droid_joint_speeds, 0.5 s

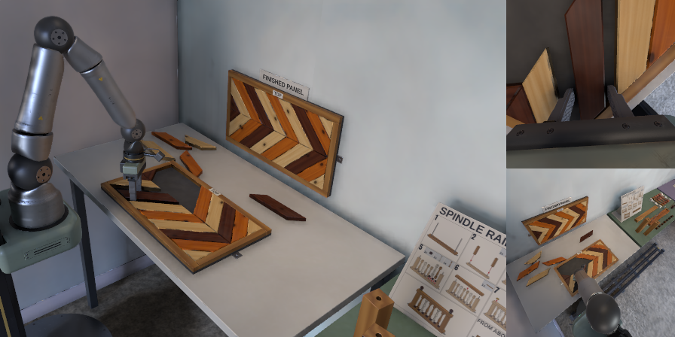R joints -19 15 -26 141 6 28 33, 342 -43 22, -5 -6 -100, -71 -70 8, 52. Torso joints 452. Base. Camera -310 -1264 888, 61 62 -49, 74 -67 6

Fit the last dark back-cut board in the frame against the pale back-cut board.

[-0.08, 0.05, -0.17, -0.06, -0.12, 0.13, 0.02, 0.52, -0.001, 0.000, 0.000, 0.000]
